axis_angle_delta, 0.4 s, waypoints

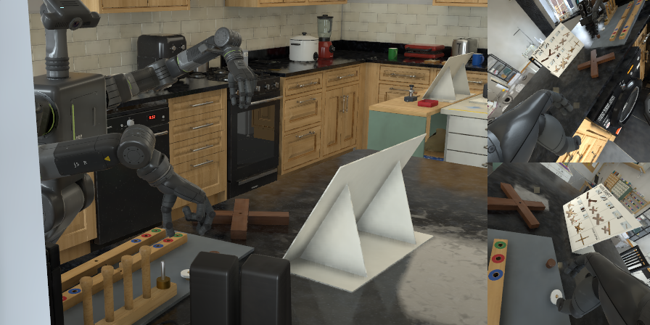R 523 -402 114, -1 2 -100, 80 60 0, 49, tips 15 15 124, 24 79 126, 6 79 125, -10 41 66, -21 39 59. L 406 403 250, 0 -1 -100, -71 71 -1, 49, tips 15 -15 124, 24 -79 125, 7 -79 126, -10 -40 66, -21 -39 59. Camera 1015 -1696 625, -26 93 -25, 96 27 1

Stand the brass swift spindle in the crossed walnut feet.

right position: -0.7 -10.7 0.8; rotation: -0.14 -0.07 0.99 7.4; gripper: 5.0; thumb: 0.0 -0.1 0.0; index: 0.0 0.1 0.0; middle: 0.0 0.0 0.0; ring: 0.0 0.0 0.0; little: 0.0 -0.1 -0.1
left position: 0.0 0.0 0.0; rotation: -0.70 0.72 0.05 0.1; gripper: 5.1; thumb: 0.0 0.1 0.0; index: 0.0 0.0 0.0; ring: 0.0 0.0 0.0; little: 0.0 0.0 0.0
